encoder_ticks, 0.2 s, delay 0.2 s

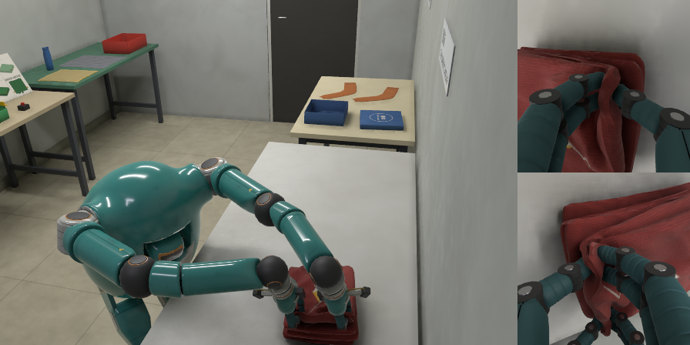R joints 123 29 -80 56 -61 73 101, 586 115 92, -11 45 -89, -61 67 42, 1, tips 0 -17 144, 12 1 145, -12 2 146. L joints 126 24 -102 23 -85 103 -30, 674 199 89, -9 44 -89, 61 -68 -40, 2, tips 0 14 145, 12 -5 147, -12 -5 148. Torso joints 360. Base. Camera 1250 -558 997, -68 57 -46, 66 75 -4
3450,2374,1137,2685,1359,2875,3197,1,0,-17,144,12,1,145,-12,2,146,3484,2326,892,2304,1078,3219,1710,2,0,14,145,12,-5,147,-12,-5,148,360,0,0,2048

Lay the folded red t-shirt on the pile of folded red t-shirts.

3443,2381,1139,2686,1357,2870,3187,0,0,5,133,12,-17,135,-12,-17,136,3474,2255,835,2172,1114,3216,1640,0,0,-12,131,12,16,136,-12,20,135,358,0,0,2048
